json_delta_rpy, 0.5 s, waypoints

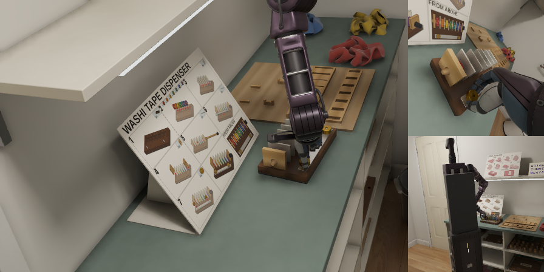R 239 -342 47, -4 2 -100, -57 -82 0, 23, tips 12 21 105, 20 57 106, 6 57 106, -9 34 55, -18 33 50. Base. Camera 847 486 785, -33 -78 -53, -87 47 -14

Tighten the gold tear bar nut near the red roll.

{"arm": {"position": {"x": -0.8, "y": -0.2, "z": -0.4}, "rotation": {"roll": 0.0, "pitch": 0.0, "yaw": -40.5}, "grip": 0.05, "thumb": {"thumb_x": 1.8, "thumb_y": 13.2, "thumb_z": -3.9}, "index": {"index_x": -0.7, "index_y": -6.4, "index_z": -1.8}, "middle": {"middle_x": -1.0, "middle_y": -8.2, "middle_z": -2.9}, "ring": {"ring_x": 0.0, "ring_y": 0.0, "ring_z": -3.0}, "little": {"little_x": 0.9, "little_y": 0.5, "little_z": -2.6}}, "base": {"forward": 0.0, "left": 0.1, "turn_left": 0.0}}
